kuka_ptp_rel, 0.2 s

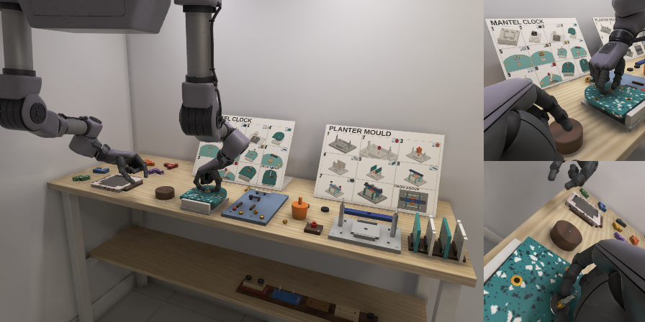R joints -2 -1 81 38 -71 -83, 358 -156 43, -1 3 -100, 30 95 2, 11, tips 15 27 109, 22 61 110, 5 45 65, -12 42 57, -27 39 53. L joints -13 2 90 63 -64 -49, 315 88 92, -19 -56 -81, -80 56 -21, 21, tips 15 -22 124, 23 -71 125, 5 -43 74, -11 -40 66, -27 -38 59. Torso joints 790. Base. Camera -783 -451 511, 95 14 -28, 15 -99 2

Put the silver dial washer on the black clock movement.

R: GRIP(0.0)
R: SET_thumb({thumb_x -0.1, thumb_y -0.5, thumb_z 0.9})
R: SET_index({index_x 0.0, index_y 1.3, index_z 0.8})
L: GRIP(20.4)
